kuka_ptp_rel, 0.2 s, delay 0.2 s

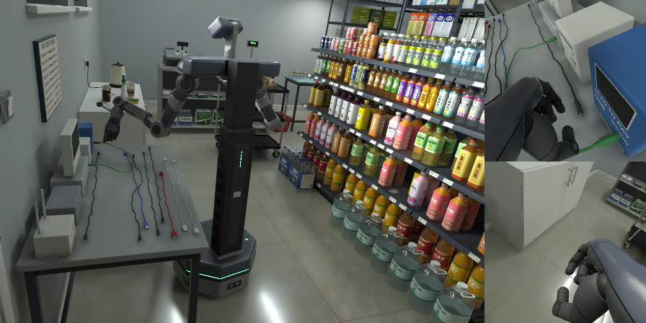R joints 87 36 -71 113 54 -80 12, 439 -273 158, 0 34 -94, 100 -1 0, 10, tips 17 29 106, 17 65 108, 6 43 74, -10 40 66, -21 39 60. L joints 52 30 -19 75 -32 -110 125, 324 586 61, 12 33 -94, 96 -28 2, 11, tips 18 -29 106, 18 -66 108, 6 -44 74, -10 -40 66, -22 -39 59. Torso joints 612. Base. Camera -1601 978 752, 76 -53 -37, -53 -84 10

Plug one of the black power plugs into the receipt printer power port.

R: PTP_REL {A1 -0.14, A2 0.04, A3 0.01, A4 -0.08, A5 -0.05, A6 0.05, A7 0.06}
R: GRIP(10.1)
L: PTP_REL {A1 1.93, A2 -2.99, A3 0.10, A4 1.28, A5 -2.53, A6 4.21, A7 1.25}
L: GRIP(11.3)
